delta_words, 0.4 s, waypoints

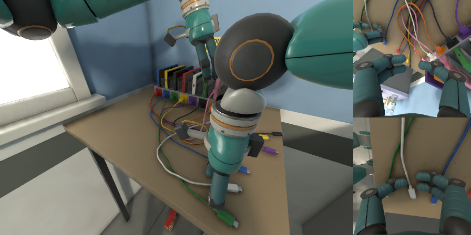R 76 253 150, 0 100 0, 30 0 95, 16, tips 0 -17 129, 12 16 131, -12 16 131. L 86 97 338, 29 94 -16, 4 15 99, 23, tips 0 21 130, 12 -19 131, -12 -19 130. Base. Head 29 32. Camera 252, 0 53 85, 100 0 0

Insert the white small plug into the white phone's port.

R left 22 down 2 near 4 ccw 10 open 1t500500501i500501500m500501500 L right 0 open 1t500500500i500500500m500500500 B500500500
